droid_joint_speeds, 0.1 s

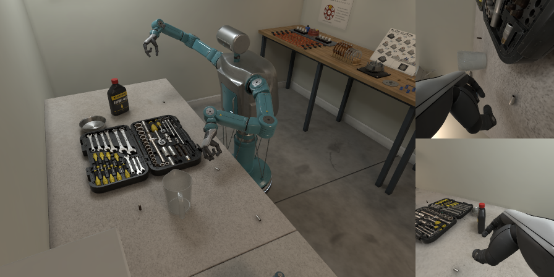R joints 143 76 -100 81 125 -77 18, 520 -393 1141, -5 62 -78, 100 8 0, 21, tips 15 22 124, 15 72 125, 6 44 74. L joints 74 66 -59 112 22 -112 39, 505 506 921, -28 65 -71, -89 -46 -7, 11, tips 17 -28 106, 17 -65 107, 6 -43 74. Torso joints 192. Base. Camera 1024 1474 1807, -36 -74 -57, -90 43 1

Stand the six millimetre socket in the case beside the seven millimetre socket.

[0.00, 0.00, 0.00, 0.00, 0.00, 0.00, 0.00, 0.79, 0.000, 0.000, 0.000, 0.000, 0.000, 0.000, 0.000, 0.000, 0.000, -0.02, 0.04, 0.01, 0.00, 0.01, 0.04, 0.00, 0.88, 0.000, 0.000, 0.000, 0.000, 0.000, 0.000, 0.000, 0.000, 0.000, 0.000, 0.000, 0.000, 0.00]
